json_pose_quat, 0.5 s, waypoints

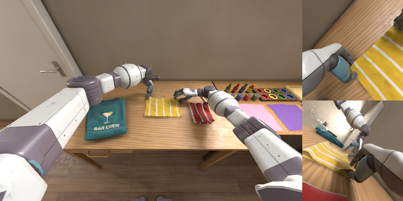R 757 -230 832, 16 59 -80, 13 79 60, 23, tips 22 37 153, 30 81 155, 6 79 154. L 773 25 836, -52 12 -85, -82 20 53, 27, tips 22 -34 153, 30 -82 154, 6 -81 154. Base. Head 0 49. Camera 106 0 1546, 66 0 -75, 0 -100 0
{"right": {"position": [0.757, -0.230, 0.832], "rotation": [0.053, 0.088, 0.943, 0.315], "gripper": 0.023, "thumb": [0.022, 0.037, 0.153], "index": [0.030, 0.081, 0.155], "middle": [0.006, 0.079, 0.154]}, "left": {"position": [0.773, 0.025, 0.836], "rotation": [0.171, 0.595, -0.755, -0.216], "gripper": 0.027, "thumb": [0.022, -0.034, 0.153], "index": [0.030, -0.082, 0.154], "middle": [0.006, -0.081, 0.154]}, "base": [0.000, 0.000, 0.000], "head": [0.001, 0.848]}

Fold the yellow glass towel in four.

{"right": {"position": [0.757, -0.231, 0.833], "rotation": [0.051, 0.089, 0.946, 0.306], "gripper": 0.022, "index": [0.030, 0.079, 0.154]}, "left": {"position": [0.776, 0.024, 0.836], "gripper": 0.026, "thumb": [0.021, -0.034, 0.154], "index": [0.030, -0.082, 0.155], "middle": [0.006, -0.082, 0.155]}}
